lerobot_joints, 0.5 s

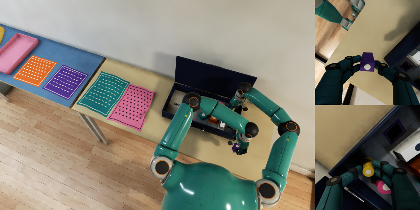R joints 117 45 -83 73 -81 85 99, 603 -88 67, 0 3 -100, -70 72 2, 21, tips 0 -19 146, 12 18 147, -12 19 147. L joints 143 23 -89 100 -66 74 132, 336 -129 120, 1 0 -100, 87 50 0, 25, tips 0 21 145, 12 -21 146, -12 -21 146. Torso joints 381. Base. Camera -173 132 1329, 47 17 -87, 27 -96 -4
{"right_j1.pos": 117.3, "right_j2.pos": 45.3, "right_j3.pos": -82.5, "right_j4.pos": 73.0, "right_j5.pos": -80.9, "right_j6.pos": 84.8, "right_j7.pos": 98.6, "right_grip.pos": 17, "right_thumb_x.pos": 0.0, "right_thumb_y.pos": -19.4, "right_thumb_z.pos": 145.6, "right_index_x.pos": 11.5, "right_index_y.pos": 18.5, "right_index_z.pos": 147.0, "right_middle_x.pos": -11.5, "right_middle_y.pos": 18.7, "right_middle_z.pos": 147.0, "left_j1.pos": 142.9, "left_j2.pos": 23.2, "left_j3.pos": -88.9, "left_j4.pos": 100.5, "left_j5.pos": -66.3, "left_j6.pos": 73.8, "left_j7.pos": 132.4, "left_grip.pos": 20, "left_thumb_x.pos": 0.0, "left_thumb_y.pos": 21.2, "left_thumb_z.pos": 145.1, "left_index_x.pos": 11.5, "left_index_y.pos": -21.0, "left_index_z.pos": 146.3, "left_middle_x.pos": -11.5, "left_middle_y.pos": -20.9, "left_middle_z.pos": 146.4, "t1.pos": 380.5, "forward.pos": 0.0, "left.pos": 0.0, "turn_left.pos": 0.0}

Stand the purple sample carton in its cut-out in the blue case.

{"right_j1.pos": 121.6, "right_j2.pos": 55.3, "right_j3.pos": -79.5, "right_j4.pos": 86.2, "right_j5.pos": -77.5, "right_j6.pos": 90.5, "right_j7.pos": 99.9, "right_grip.pos": 22, "right_thumb_x.pos": 0.0, "right_thumb_y.pos": -22.7, "right_thumb_z.pos": 145.7, "right_index_x.pos": 11.5, "right_index_y.pos": 22.5, "right_index_z.pos": 147.0, "right_middle_x.pos": -11.5, "right_middle_y.pos": 22.7, "right_middle_z.pos": 147.0, "left_j1.pos": 140.0, "left_j2.pos": 37.0, "left_j3.pos": -86.1, "left_j4.pos": 103.1, "left_j5.pos": -65.8, "left_j6.pos": 80.6, "left_j7.pos": 111.3, "left_grip.pos": 8, "left_thumb_x.pos": 0.0, "left_thumb_y.pos": 11.5, "left_thumb_z.pos": 141.7, "left_index_x.pos": 11.5, "left_index_y.pos": -12.9, "left_index_z.pos": 143.8, "left_middle_x.pos": -11.5, "left_middle_y.pos": -12.5, "left_middle_z.pos": 143.8, "t1.pos": 380.5, "forward.pos": 0.0, "left.pos": 0.0, "turn_left.pos": 0.0}
